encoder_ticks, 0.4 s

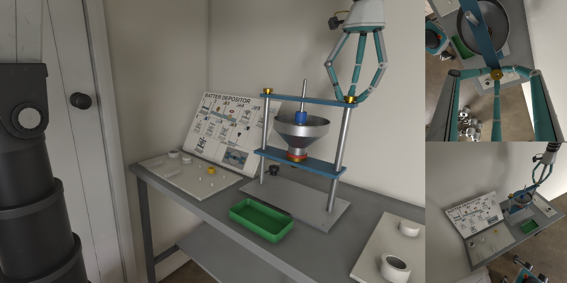R joints 39 86 -37 109 87 -93 94, 439 -555 321, 0 0 -100, 29 -96 0, 29, tips 0 -20 199, 19 9 199, -17 13 199. Torso joints 478. Base. Camera -224 -468 402, 88 36 -32, 38 -93 0
2491,3025,1628,3285,3042,991,3119,29,0,-20,199,19,9,199,-17,13,199,478,0,0,2048

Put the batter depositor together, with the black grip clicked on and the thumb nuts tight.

2491,3025,1628,3285,3042,991,3120,52,0,-32,199,28,16,199,-28,16,199,478,0,0,2048
